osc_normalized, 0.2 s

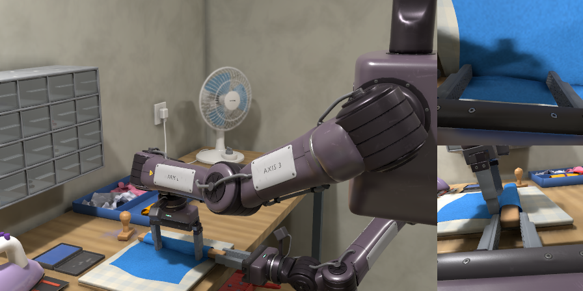R 447 -93 849, 100 -7 1, -7 -100 0, 27. L 562 -72 854, 0 -12 -99, 100 -7 0, 107. Base. Camera 3 944 1405, 39 -89 -24, -92 -40 -1

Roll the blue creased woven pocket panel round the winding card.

[0.000, -0.017, 0.000, 0.001, 0.000, 0.013, 0.62, 0.003, -0.018, -0.001, 0.002, 0.001, 0.016, -0.95, 0.000, 0.000, 0.000]
